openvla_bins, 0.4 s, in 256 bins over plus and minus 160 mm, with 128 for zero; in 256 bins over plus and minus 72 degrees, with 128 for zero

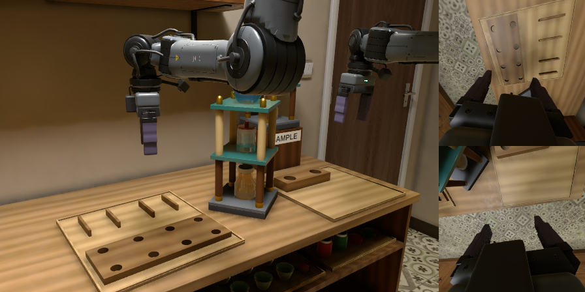R 378 -82 1016, -7 96 28, 82 -10 56, 94. L -165 -5 824, -1 96 27, -27 -26 93, 85. Base. Camera 1292, 1 -96 -27

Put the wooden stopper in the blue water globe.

126 78 114 129 123 145 254 128 128 128 128 128 128 230 128 128 128
